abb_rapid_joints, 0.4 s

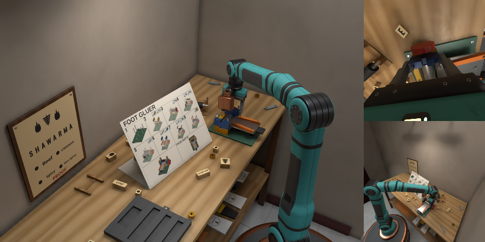R joints 40 1 104 0 74 -130, 521 -387 81, 0 1 -100, -100 0 0, 76. Base. Camera -43 1081 1110, 41 -70 -58, -86 -51 2
MoveAbsJ [40.2,1.5,104.4,0.3,74.3,-130.4], vmax, fine, tool0;
g_MoveTo 75.7;
Set_base [0.0,0.0,0.0];

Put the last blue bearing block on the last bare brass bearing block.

MoveAbsJ [40.2,1.5,104.5,0.3,74.1,-130.4], vmax, fine, tool0;
g_MoveTo 91.0;
Set_base [-0.1,-0.1,0.0];
